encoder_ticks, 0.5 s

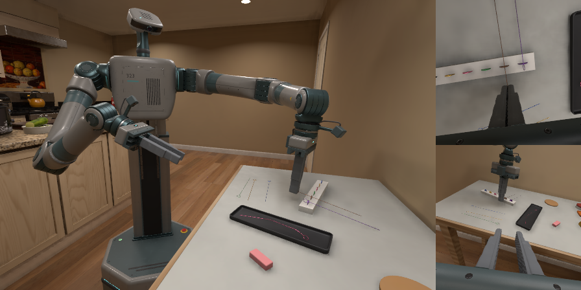R joints 38 14 -39 108 -126 62 -13, 635 110 128, 36 83 -44, 92 -40 0, 30. L joints 81 42 -87 55 -90 87 51, 727 450 36, -6 -6 -100, 63 -78 0, 1. Torso joints 729. Camera 1265 58 304, -94 26 -22, 26 97 2
2479,2206,1607,3279,617,2759,1904,30,2972,2530,1060,2674,1025,3035,2631,1,729

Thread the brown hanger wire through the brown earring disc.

2479,2206,1607,3279,618,2758,1903,30,2973,2513,1060,2626,1023,3033,2602,4,729
